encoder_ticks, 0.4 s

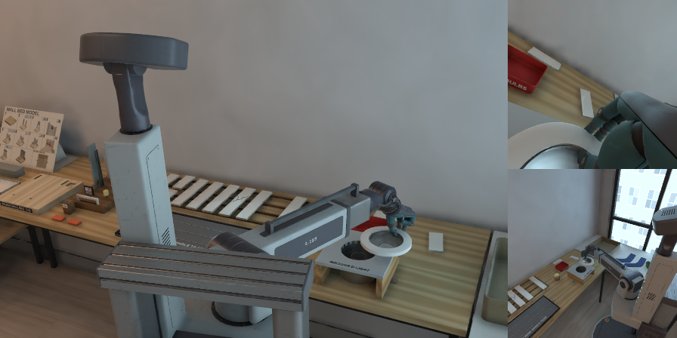R joints 34 87 81 2 -47 -4, 622 -369 167, 4 -3 -100, 85 -52 5, 19, tips 15 33 121, 24 67 123, 6 67 122, -8 29 65, -17 31 57. Torso joints 692. Base. Camera -1056 -376 1196, 87 25 -43, 25 -97 -6
2439,3037,81,2069,1513,2007,19,15,33,121,24,67,123,6,67,122,-8,29,65,-17,31,57,692,0,0,2048

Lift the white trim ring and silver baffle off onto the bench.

2534,3039,112,2054,1514,2020,4,20,65,104,22,51,118,5,51,116,-8,29,63,-16,30,58,692,0,0,2048
